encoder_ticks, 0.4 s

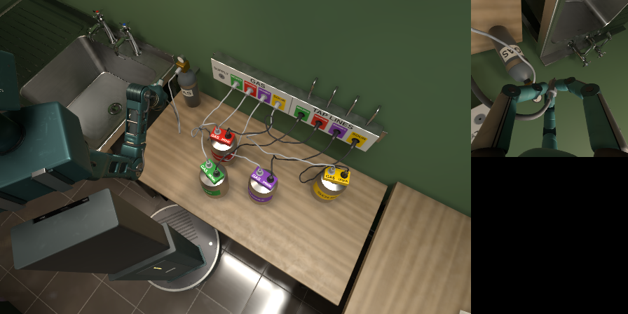R joints 40 12 120 -4 -107 -42, 480 -273 339, 83 -21 -51, 55 24 80, 11, tips 0 -11 149, 17 10 150, -10 6 150. Torso joints 817. Base. Camera -354 -286 1293, 38 -15 -91, -41 -91 -2
2503,2184,3414,2007,827,1574,11,0,-11,149,17,10,150,-10,6,150,817,0,0,2048

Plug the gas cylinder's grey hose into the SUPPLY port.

2576,2207,3392,2152,845,1824,44,-1,23,121,-27,-16,104,31,-20,102,817,0,0,2048
